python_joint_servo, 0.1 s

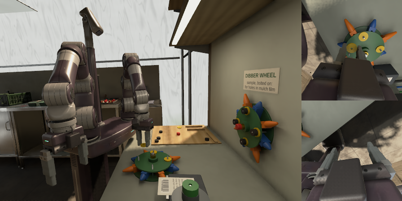R joints 52 -19 41 108 0 49 -52, 229 -402 147, 1 -1 -100, 0 -100 1, 94. L joints -47 14 18 108 -1 40 139, 300 -66 95, 0 2 -100, 100 3 0, 33. Torso joints 613. Base. Camera 634 -662 403, -43 89 -15, 90 43 -4
right.servo_j([0.900, -0.332, 0.720, 1.887, 0.002, 0.856, -0.902])
right.gripper.move(0.094)
left.servo_j([-0.821, 0.245, 0.318, 1.890, -0.018, 0.698, 2.431])
left.gripper.move(0.033)
torso.move(0.613)
base.move(0.000, 0.000, 0.000)

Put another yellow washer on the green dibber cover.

right.servo_j([0.901, -0.330, 0.720, 1.886, 0.003, 0.857, -0.904])
left.servo_j([-0.894, 0.361, 0.296, 1.759, -0.001, 0.730, 2.516])
left.gripper.move(0.000)
